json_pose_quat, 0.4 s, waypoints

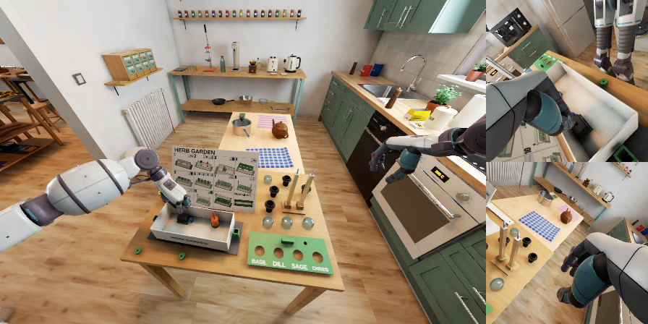R 597 -404 344, 0 0 -100, 98 18 0, 35, tips 21 30 153, 34 85 155, 9 86 154. L 528 333 96, 0 0 -100, 31 95 0, 0, tips 21 -49 153, 26 -63 155, 9 -54 90. Base. Camera 161 10 714, 75 9 -65, 12 -99 0
{"right": {"position": [0.597, -0.404, 0.344], "rotation": [0.001, 0.639, 0.769, 0.000], "gripper": 0.035, "thumb": [0.021, 0.030, 0.153], "index": [0.034, 0.085, 0.155], "middle": [0.009, 0.086, 0.154]}, "left": {"position": [0.528, 0.333, 0.096], "rotation": [0.000, 0.157, 0.988, 0.000], "gripper": 0.000, "thumb": [0.021, -0.049, 0.153], "index": [0.026, -0.063, 0.155], "middle": [0.009, -0.054, 0.090]}, "base": [0.000, 0.000, 0.000]}

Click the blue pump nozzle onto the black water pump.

{"left": {"position": [0.528, 0.333, 0.091], "thumb": [0.021, -0.052, 0.152], "index": [0.025, -0.063, 0.155], "middle": [0.009, -0.053, 0.084]}}
